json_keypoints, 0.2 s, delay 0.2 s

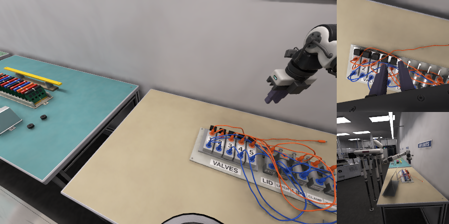R 787 -146 250, 17 9 -98, 46 -89 0, 21. Base. Camera 246 33 592, 67 29 -69, 39 -92 0
{"arm": {"points": [765.8, -156.8, 367.7, 777.4, -127.3, 250.2, 796.2, -163.9, 250.0]}, "base": [0.0, 0.0, 0.000]}

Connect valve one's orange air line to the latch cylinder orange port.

{"arm": {"points": [785.7, -239.0, 336.7, 833.6, -227.7, 225.4, 825.6, -268.1, 225.5]}, "base": [0.0, -0.2, 0.000]}
